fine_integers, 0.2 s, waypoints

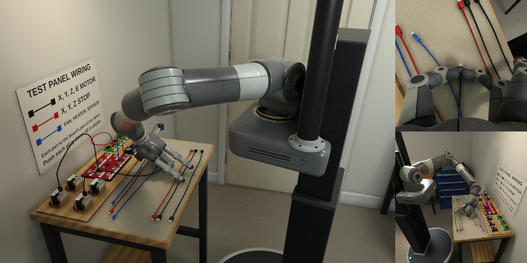R 468 38 8, -21 -47 -85, -97 24 11, 5, tips 0 -16 158, 30 116 164, 0 12 160, -30 118 163. Base. Camera -155 898 694, 43 -78 -45, -88 -48 -1
46760,3789,822,16561,-20470,3315,527,0,-1609,15807,3035,11640,16360,0,1249,16043,-3034,11759,16264,0,0,0

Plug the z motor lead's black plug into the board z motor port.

46760,3789,822,16565,-20449,3309,0,0,-1197,15606,3034,11162,16743,0,671,15716,-3034,11085,16742,69,2,0
